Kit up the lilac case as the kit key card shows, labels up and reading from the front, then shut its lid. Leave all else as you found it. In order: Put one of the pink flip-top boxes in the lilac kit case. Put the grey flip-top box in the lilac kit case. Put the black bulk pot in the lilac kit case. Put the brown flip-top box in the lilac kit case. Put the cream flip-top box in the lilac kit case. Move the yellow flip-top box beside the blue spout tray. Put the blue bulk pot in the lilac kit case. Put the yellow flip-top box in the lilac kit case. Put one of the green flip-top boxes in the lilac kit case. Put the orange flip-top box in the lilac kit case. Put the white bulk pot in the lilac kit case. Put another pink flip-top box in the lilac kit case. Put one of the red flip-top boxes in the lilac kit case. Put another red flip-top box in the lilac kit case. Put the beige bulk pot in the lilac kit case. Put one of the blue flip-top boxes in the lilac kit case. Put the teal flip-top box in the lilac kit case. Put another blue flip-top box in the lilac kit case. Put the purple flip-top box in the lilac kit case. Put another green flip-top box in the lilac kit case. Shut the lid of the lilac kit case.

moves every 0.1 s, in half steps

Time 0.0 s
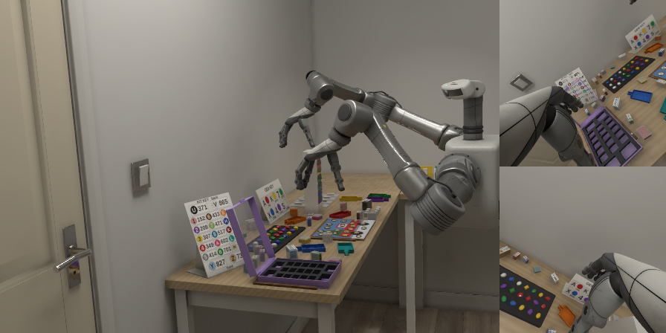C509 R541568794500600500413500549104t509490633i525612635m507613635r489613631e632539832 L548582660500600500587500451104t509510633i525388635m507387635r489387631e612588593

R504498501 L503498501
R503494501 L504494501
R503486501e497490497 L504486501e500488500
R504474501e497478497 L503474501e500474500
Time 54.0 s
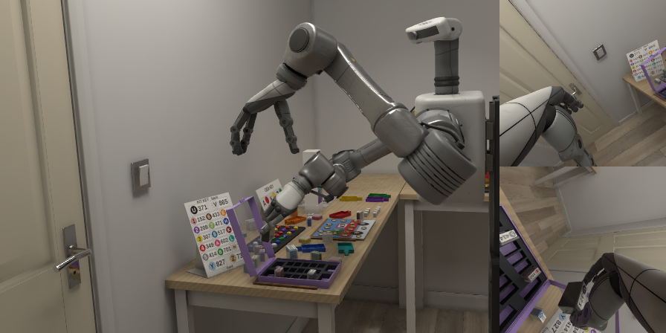C509 R507613661438573530459503409033t513516634i516581635m507548568r489547560e579588749 L508538551500600500593500464104t509510633i525388635m507387635r489387631e580544495

R508582493t501516498e523544486
R506564498t501516498
R504542501t501516498
R503518501500500500500t501516498
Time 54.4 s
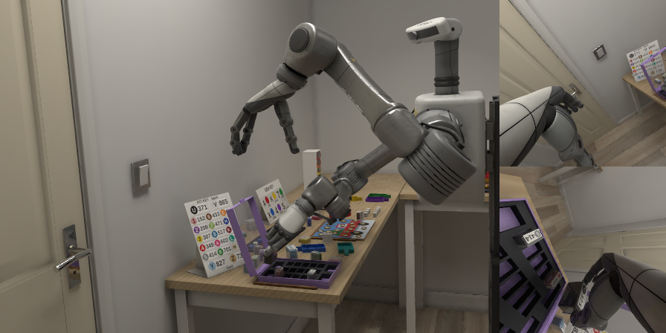C509 R509630660438572531459504409033t513516634i516581635m507548568r489547560e584596747 L508538551500600500593500464104t509510633i525388635m507387635r489387631e580544495

Rt501516498
Rt501516498
Rt500516498
Rt500516498
R503498503t500516498
R504498505t500516498
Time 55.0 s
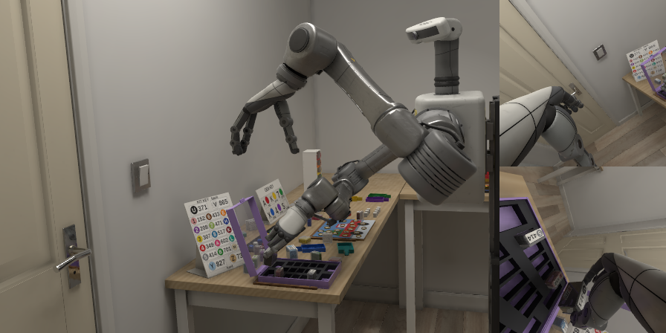C509 R508630660438572531459505409033t513516634i516581635m507548568r489547560e584596747 L508538551500600500593500464104t509510633i525388635m507387635r489387631e580544495

Rt500516498
Rt500516498
Rt500516497
Rt500516497
R503500501t500516498
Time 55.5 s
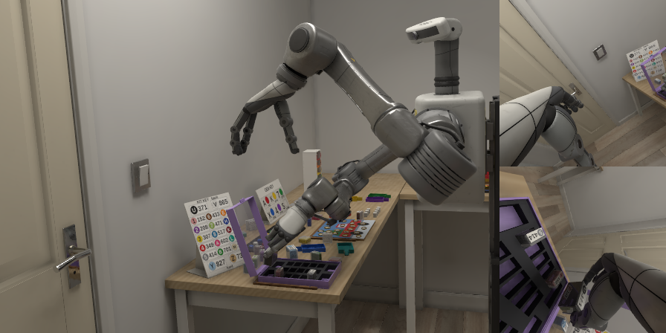C509 R509631660438572531459505409033t513516634i516581635m507548568r489547560e584596747 L508538551500600500593500464104t509510633i525388635m507387635r489387631e580544495

R503510501502498499500t500516498
R503522501504496499500t500516498
R502524499t500517498
R502522499500498500500t500517498
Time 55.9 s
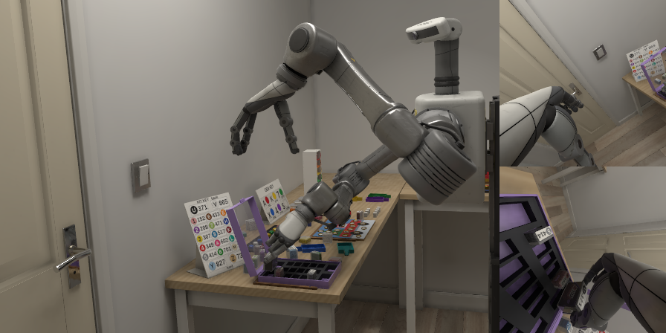C509 R508635660438572532461506408033t513516634i516581635m507548568r489547560e585597747 L508538551500600500593500464104t509510633i525388635m507387635r489387631e580544495

R503518503t500517498
R503512503t499516498
R503508501t499516498
R502504499t499516498
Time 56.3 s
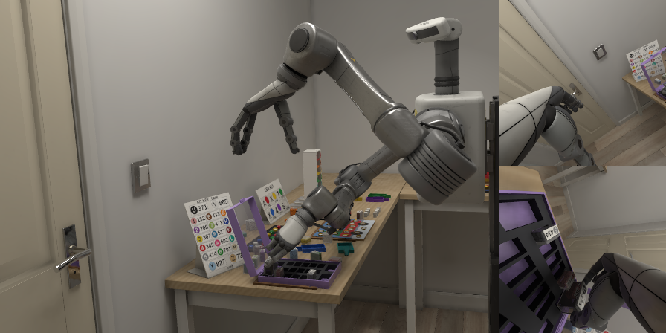C509 R508638660438572531461506408033t513515634i516581635m507548568r489547560e586598746 L508538551500600500593500464104t509510633i525388635m507387635r489387631e580544495

R505502496t499517498
R506500494t499517498
R505502496497500497500t499517498
R501502502494500496500t499517497
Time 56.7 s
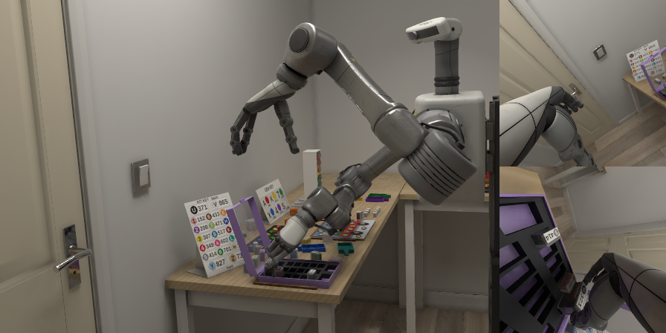C509 R509639660439573530461505408033t513515634i516581635m507548568r489547560e586599746 L508538551500600500593500464104t509510633i525388635m507387635r489387631e580544495

R498504507489500491500t499517497
R497508509484500489500t499517497
R495508510483500487500t499517498
R495508510486500488500t499517498
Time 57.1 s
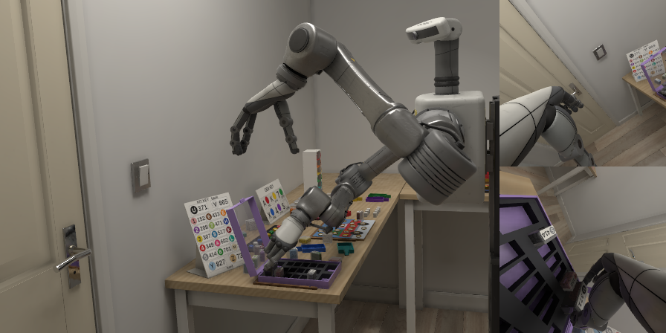C509 R508641661445581522461499408033t513515634i516581635m507548568r489547560e588598748 L508538551500600500593500464104t509510633i525388635m507387635r489387631e580544495

R498504507489500493500t499517498
R501500504495500497500t498517498
Rt498517497
Rt498517497
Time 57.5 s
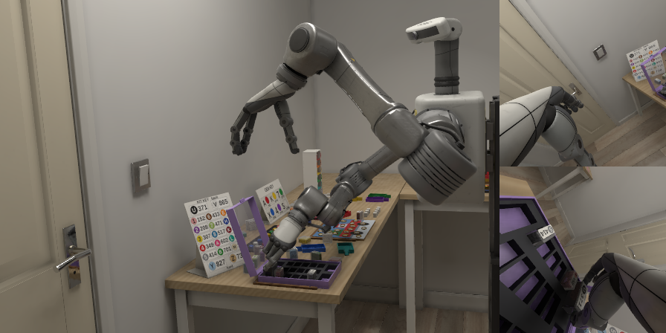C509 R507641661447583519461497408033t513515634i516581635m507548568r489547560e588598750 L508538551500600500593500464104t509510633i525388635m507387635r489387631e580544495

Rt498517497
Rt498516497i502484497
Rt499508499i501492499
R503496501t500500501i499500500
Rt500499500i500501500
hold
